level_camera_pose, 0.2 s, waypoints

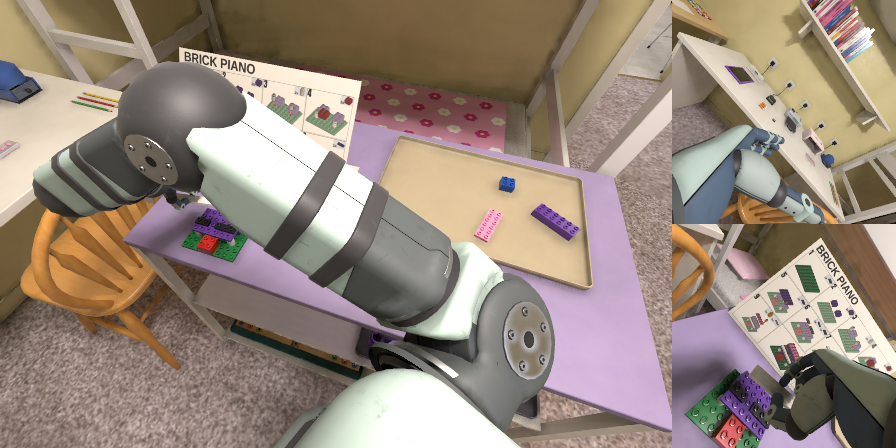R -280 465 407, 1 100 1, 33 -1 94, 5, tips 14 26 90, 16 50 92, 5 38 54, -8 36 48. L -504 332 37, -16 -9 98, 94 -31 12, 81, tips 13 10 103, 18 -89 104, 3 -89 105, -11 -90 102. Base. Head -47 53. Camera 589, 0 80 60, 100 0 0
R430616352501600501533499594005t500500500i500500500m500500500r500500500 L374583259484491598594469512081t500500500i500500500m500500500r500500500 B500500500 E500500

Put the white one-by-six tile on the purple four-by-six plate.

R431627350501600500533500594000t500504498i500496498 E501500
